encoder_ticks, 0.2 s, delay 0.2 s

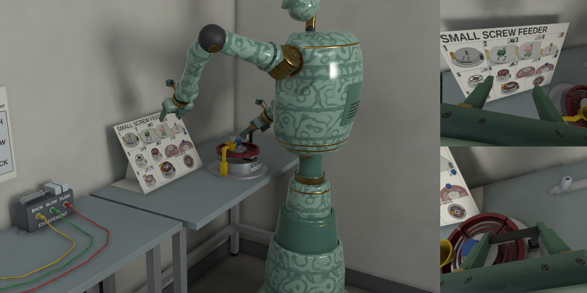R joints 53 27 -108 123 34 -121 -33, 354 -80 157, 76 0 -65, 0 -100 0, 80. L joints -37 120 4 118 1 -9 -74, 477 340 300, 65 -33 -68, -45 -89 -1, 70. Torso joints 459. Base. Camera -764 1918 784, 51 -81 -29, -84 -54 0
2648,2351,819,3451,2433,671,1668,80,1624,3411,2095,3387,2059,1942,1204,70,459,0,0,2048

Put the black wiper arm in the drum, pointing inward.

2645,2348,806,3432,2415,693,1668,70,1624,3411,2095,3386,2059,1943,1204,70,459,0,0,2048
